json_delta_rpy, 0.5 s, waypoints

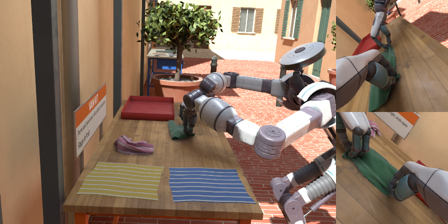R 769 -100 876, 3 0 -100, 97 26 3, 0, tips 21 51 152, 30 68 154, 6 61 152. L 767 114 874, 1 -3 -100, -18 98 -3, 0, tips 21 -53 151, 30 -71 154, 6 -68 153. Base. Camera 881 1900 1459, 0 -97 -26, -100 -2 4

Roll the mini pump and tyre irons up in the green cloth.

{"right": {"position": {"x": -2.4, "y": -0.6, "z": -0.4}, "rotation": {"roll": 0.3, "pitch": -0.6, "yaw": -0.1}, "thumb": {"thumb_x": 1.0, "thumb_y": 8.0, "thumb_z": -3.0}, "index": {"index_x": -1.0, "index_y": -7.0, "index_z": -3.0}, "middle": {"middle_x": 0.0, "middle_y": 1.0, "middle_z": 0.0}}, "left": {"position": {"x": -0.8, "y": 2.5, "z": -2.9}, "rotation": {"roll": -0.2, "pitch": 0.2, "yaw": 0.1}, "thumb": {"thumb_x": 1.0, "thumb_y": -6.0, "thumb_z": -2.0}, "index": {"index_x": 0.0, "index_y": 7.0, "index_z": -2.0}, "middle": {"middle_x": 1.0, "middle_y": 0.0, "middle_z": 0.0}}, "base": {"forward": -0.1, "left": 0.3, "turn_left": 0.0}}
